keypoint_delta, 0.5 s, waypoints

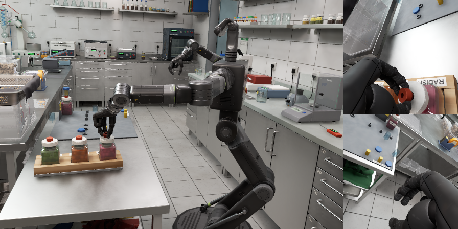R 43 282 2132, 0 100 0, -100 0 5, 30, tips 15 25 125, 24 69 126, 6 69 125, -10 40 66, -21 39 60. L -259 435 1235, -7 100 0, 74 5 -67, 16, tips 15 -29 124, 24 -61 126, 6 -59 125, -10 -43 56, -22 -42 51. Base. Camera 585, 1 26 96, 100 -5 0

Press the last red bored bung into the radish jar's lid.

R501500500505500501496500501t500500500i500500500m500500500r500501499l500500500 L527509529444488461467489442t502491498i498508498m500501500r500500500l500500500 B500500500
